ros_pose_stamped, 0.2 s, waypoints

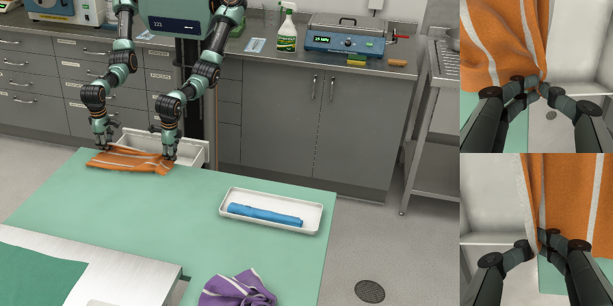R 575 -116 875, -11 5 -99, 99 0 -11, 0, tips 0 -3 143, 12 2 146, -12 4 147. L 567 145 875, -15 -5 -99, -99 1 15, 0, tips 0 12 145, 12 -5 146, -12 -2 146. Base. Camera 1964 764 1884, -81 -23 -55, -28 96 1
right_pose: {position: {x: 0.5755, y: -0.1163, z: 0.8754}, orientation: {x: -0.707, y: -0.705, z: 0.022, w: 0.057}}
right_gripper: {position: 0.0000}
right_thumb: {thumb_x: 0.0000, thumb_y: -0.0031, thumb_z: 0.1434}
right_index: {index_x: 0.0115, index_y: 0.0020, index_z: 0.1456}
right_middle: {middle_x: -0.0115, middle_y: 0.0039, middle_z: 0.1472}
left_pose: {position: {x: 0.5668, y: 0.1453, z: 0.8749}, orientation: {x: 0.703, y: -0.707, z: -0.033, w: 0.071}}
left_gripper: {position: 0.0000}
left_thumb: {thumb_x: 0.0000, thumb_y: 0.0116, thumb_z: 0.1448}
left_index: {index_x: 0.0115, index_y: -0.0047, index_z: 0.1457}
left_middle: {middle_x: -0.0115, middle_y: -0.0018, middle_z: 0.1462}
base: {forward: 0.0000, left: 0.0000, turn_left: 0.000}

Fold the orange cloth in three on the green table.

right_pose: {position: {x: 0.5726, y: -0.1160, z: 0.8763}, orientation: {x: -0.707, y: -0.704, z: 0.025, w: 0.060}}
right_gripper: {position: 0.0323}
right_thumb: {thumb_x: 0.0000, thumb_y: -0.0281, thumb_z: 0.1454}
right_index: {index_x: 0.0115, index_y: 0.0270, index_z: 0.1466}
right_middle: {middle_x: -0.0115, middle_y: 0.0233, middle_z: 0.1468}
left_pose: {position: {x: 0.5630, y: 0.1445, z: 0.8758}, orientation: {x: 0.703, y: -0.707, z: -0.033, w: 0.071}}
left_gripper: {position: 0.0345}
left_thumb: {thumb_x: 0.0000, thumb_y: 0.0296, thumb_z: 0.1458}
left_index: {index_x: 0.0115, index_y: -0.0287, index_z: 0.1467}
left_middle: {middle_x: -0.0115, middle_y: -0.0258, middle_z: 0.1462}
